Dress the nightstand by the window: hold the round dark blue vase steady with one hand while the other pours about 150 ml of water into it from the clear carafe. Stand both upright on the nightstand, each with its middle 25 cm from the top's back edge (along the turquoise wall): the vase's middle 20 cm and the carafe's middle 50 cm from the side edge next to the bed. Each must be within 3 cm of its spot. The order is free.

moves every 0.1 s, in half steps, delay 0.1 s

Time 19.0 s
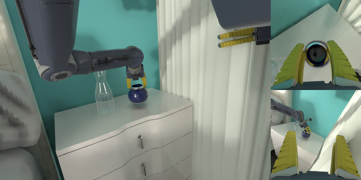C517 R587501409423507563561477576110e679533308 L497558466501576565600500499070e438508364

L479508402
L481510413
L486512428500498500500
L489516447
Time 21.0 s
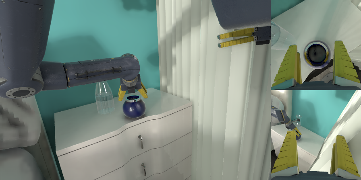C517 R587501409423507564561477576110e678533308 L491565437499576565600500502104e424512346

R472516506496498499500 L499472480
R455528511496496499500 L501454467
R438538514494496498500 L496444463506498502500
R425546515492496497500 L486444467515496503500
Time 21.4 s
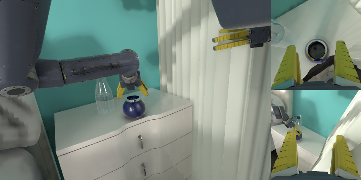C517 R581505410422509562560479578110e674535310 L491559433499576565600500502110e421510345

R417552517489496498500 L474454478524492504500
R413552519489496498500 L462464489531490504500
R413552519491494496500 L453470495535490504500
R414552517491494496500 L446470498535490504500
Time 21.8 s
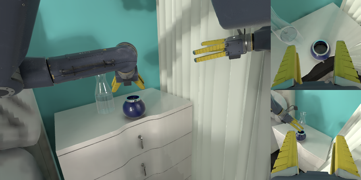C517 R564516414420514559557484581110e660542317 L486549428493564576600502508110e416509339

R414552517489496498500 L442472500534490506500
R414554517489496498500 L440474503534490506500
R416552518491496496500 L436474506535490504500
R416552518491494496500 L436474506535490504500
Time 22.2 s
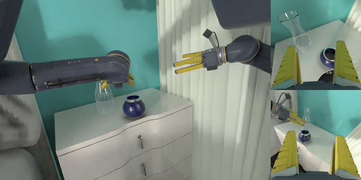C517 R545527418418519554553488584110e645545323 L474543428485542589599503516110e410508329

R414552517489494498500 L440476503533490505500
R414552517489496498500 L450478503528490504500
R415552515491496496500 L461482501522492503500
R414552517491496496500 L475488498515496503500
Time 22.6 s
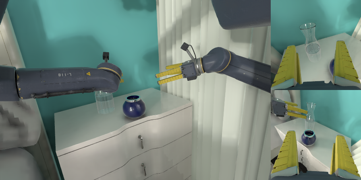C517 R526539422416524549549494587110e630546330 L461537429477520595597501523110e407507322

R423548518491496496500 L488494499509498501500
R432542512492496497500 L494498501504498501500
R449532512494498498500
R467522507496498499500 L500500500
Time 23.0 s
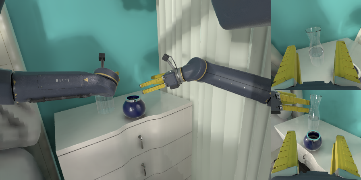C517 R509549425415529544546498589110e616545336 L458535429475512596597500525110e406508320

R483510503
R494504501498500499500
hold
hold
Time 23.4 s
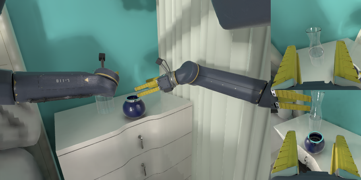C517 R504552426415530543545500589110e612544337 L457535429475512596597500526110e406508320

hold
hold
hold
hold
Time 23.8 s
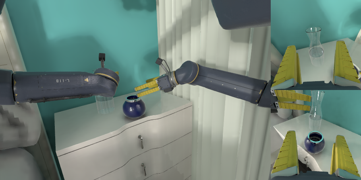C517 R504552426415531543545500589110e612544337 L458536429475512596597500526110e406508320

hold
hold
hold
hold
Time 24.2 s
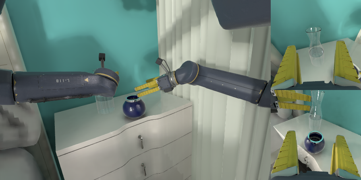C517 R504552426415531543545500589110e612544337 L458535429475512596597500526110e406508320

hold
hold
hold
hold
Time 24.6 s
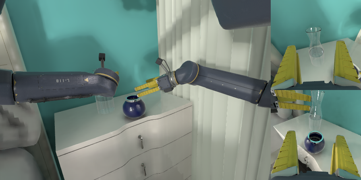C517 R504552426415531543545500589110e612544337 L458535429475512596597500526110e406508320

hold
hold
hold
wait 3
R493504503 L498502511
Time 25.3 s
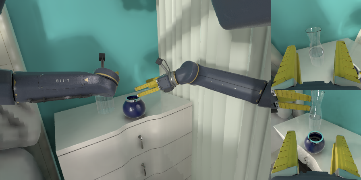C517 R504552426415531543545500589110e612544337 L458535429475512596597500526110e406508320

R486508507 L493504524502500501500
R473516516 L484506545504500501500
R465524520 L479508560506500502500
R456532523 L478510569506500502500
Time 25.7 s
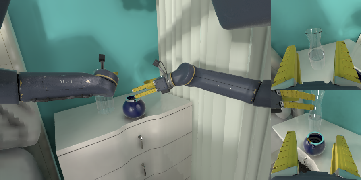C517 R500555429415531543545500589110e609543339 L455536436474510596597500526110e408508323

R455532525 L478510572506500502500
R455530525 L477510571506500502500
R459528521 L478512572506500502500
R473520516 L479510570506500502500
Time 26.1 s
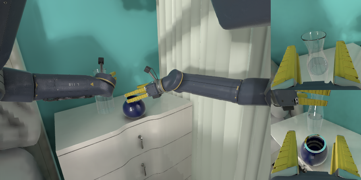C517 R490562434415531543545500589110e599539344 L450539451474504596597500526110e412510330

R483514511 L480510566506502502500
R492506504 L484508549
L489506531502500501500
L496502514
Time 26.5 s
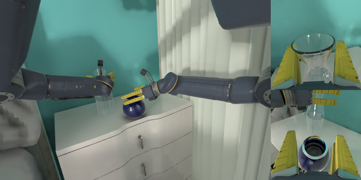C517 R487564436415531543545500589110e594536346 L446541464475500597597500525110e417512337

R500500500
L500500500
hold
R500500500500500500460 L500500500500500500460
R500500500500500500460 L500500500500500500460
R500500500500500500460 L500500500500500500460
hold
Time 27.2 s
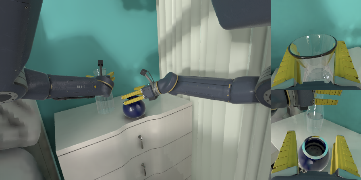C517 R487564436415531543545500589110e594536346 L446541465474500597597500526110e418512339

hold
R500500500500500500460 L500500500500500500460
R500500500500500500460 L500500500500500500460
R500500500500500500460 L500500500500500500460
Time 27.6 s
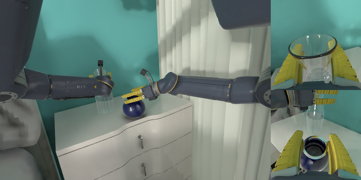C517 R487564436415531543545500589072e594536346 L446541465474500597597500526074e418512339

R500500500500500500490 L500500500500500500460
R502500501500500500490 L500500500500500500460
R500498500501500498490 L498500499500500500460
hold
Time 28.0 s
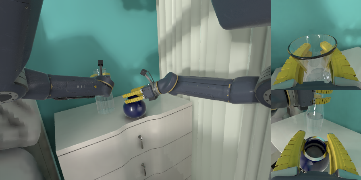C517 R487564436415531543545501589066e594536346 L446541465474500597597500526023e418512339

R500498500
hold
hold
hold
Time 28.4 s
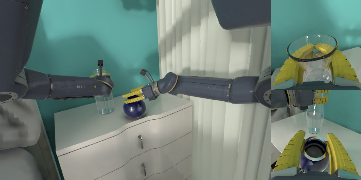C517 R487564436415531543545500589066e594536346 L446541465474500597597500526000e418512339

L501500498
L501494498
L501484498e491486503
L501468498501502503500
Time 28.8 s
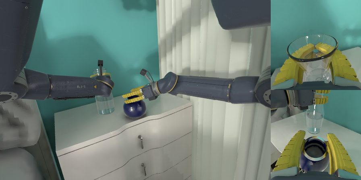C517 R487564436415531543545500589066e594536346 L446541465475500597597500525000e418512339

L504454501498506506500
L513456499497512512500
L518464498497518519500
L521474497498522525500
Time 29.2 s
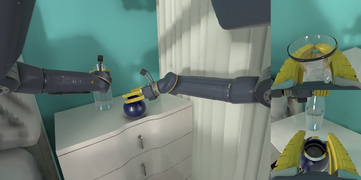C517 R487564436415531543545500589066e594536346 L448533465481498598598507519000e415507339

L521480497497524527500
L524484497496524528500
L524486497497526529500
L522490496497526529500
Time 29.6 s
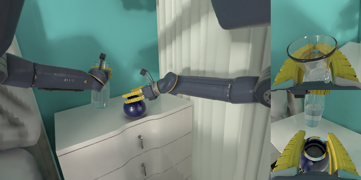C517 R487564436415531543545500589066e594536346 L453530464498496600596526503000e410501338

L522496496496524531500
L522498496496524531500
L524502497497524529500
L522506496496524531500
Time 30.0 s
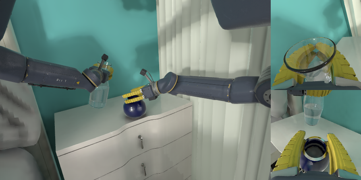C517 R487564436415531543545500589066e594536346 L458530463517497598588545486000e407495338

L522510496498526532500
L521514494498526532500
L522518496497524534500e494472516
L522522496497524534500e497472519
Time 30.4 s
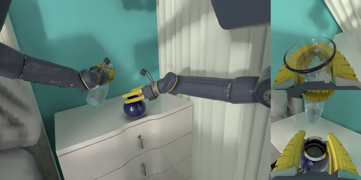C517 R487564436415531543545500589066e594536346 L463533462535502594573561471000e405492340

L522524496498524535500e501476520
L522528493499522538500e502480518
L526528491501518539500e503486517
L531528487505512539500e504500508
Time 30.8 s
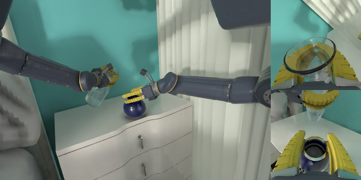C517 R487564436415531543545500589066e594536346 L469539460549511587553575461000e406488343

L536526483507506543500e506514499
L534524482510502543500e506520494
L531520482511502538500e507516497
L524518485509504533500e505508503
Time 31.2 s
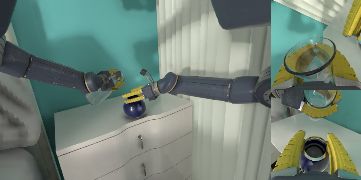C517 R487564436415531543545500589066e594536346 L476546457549518586530588464000e407491344

L518512491506504528500e504502508
L509510494505502525500e504496508
L505504496504502522500e502494508
L501500498e502492508
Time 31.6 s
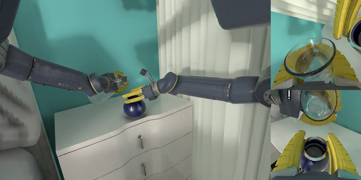C517 R487564436415531543545500589066e594536346 L481549455547521586518593468000e408493343

L497500501501500513500e501490510
Le499490509
Le499490509
Le499490509
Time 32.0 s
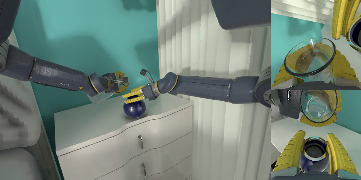C517 R487564436415531543545500589066e594536346 L481549455547521586516594468000e409493343

L494498501501500513500e499490509
hold
hold
L505500503504506512500
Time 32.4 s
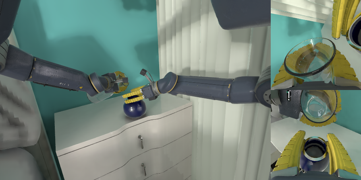C517 R487564436415531543545500589066e594536346 L481549455547521586515594468000e409493343

L513502506508508517500
L510500507508506520500
L502500501507502522500
L497500501506500521500
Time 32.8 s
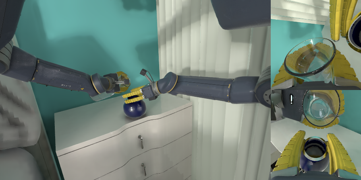C517 R487564436415531543545500589066e594536346 L483549455549520585508596472000e410494345

L498500499506500521500
L497496501506502521500
L494494501506502521500
L493494503505500518500
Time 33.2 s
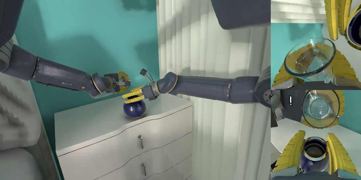C517 R487564436415531543545500589066e594536346 L483549455547521585500597476000e410493345

L496496502504500515500
L496496502
L496496502504500512500
L496496499503500514500
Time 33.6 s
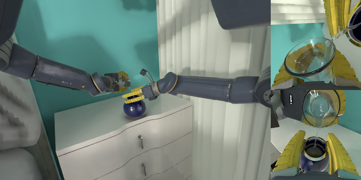C517 R487564436415531543545500589066e594536346 L483548455547521586497597478000e410493346

L498496499503500514500
L497496501503500514500
L497496501503500514500
L497496501503502514500
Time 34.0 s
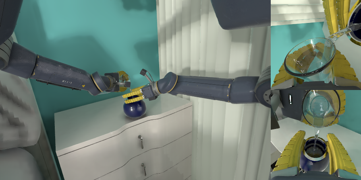C517 R487564436415531543545500589066e594536346 L483548455546521586493598480000e409492346

L497496501
L497496501502500511500
L497498501
hold
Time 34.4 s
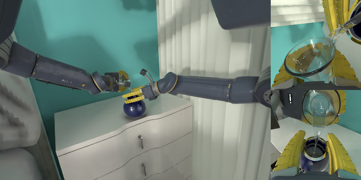C517 R487564436415531543545500589066e594536346 L483548455546521586491598481000e409491346

hold
hold
hold
hold
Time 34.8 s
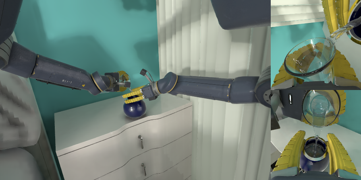C517 R487564436415531543545500589066e594536346 L483548455546521586491598481000e409491346

L498498499
hold
hold
hold
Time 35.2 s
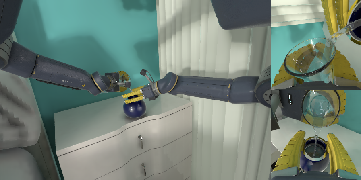C517 R487564436415531543545500589066e594536346 L483548455546521586491598481000e409491346

hold
hold
hold
hold
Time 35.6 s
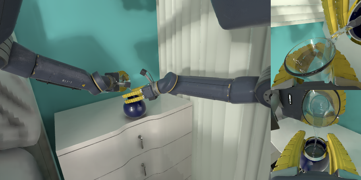C517 R487564436415531543545500589066e594536346 L483548455546521586491598481000e409491346

hold
hold
L500498500
L500500500499500504500
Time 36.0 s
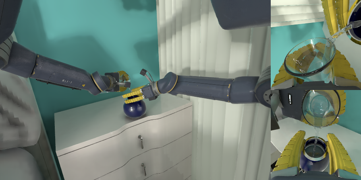C517 R487564436415531543545500589066e594536346 L483548455546521586491598481000e409491346

L498502499497500501500
L497504501496500499500
L497506501495500497500
L497504501493500493500
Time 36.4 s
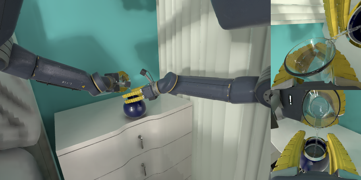C517 R487564436415531543545500589066e594536346 L484549455547521586497597478000e410493346

L494502501493498493500
hold
hold
hold
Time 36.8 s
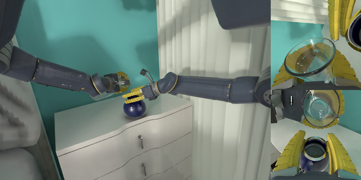C517 R487564436415531543545500589066e594536346 L483549455548520585506596473000e410495345

hold
hold
hold
hold
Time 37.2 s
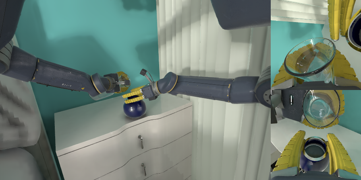C517 R487564436415531543545500589066e594536346 L483549455548520585506596473000e410494345

hold
hold
hold
hold
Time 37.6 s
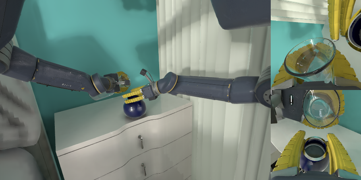C517 R487564436415531543545500589066e594536346 L483549455548520585506596473000e410494345

hold
hold
hold
hold
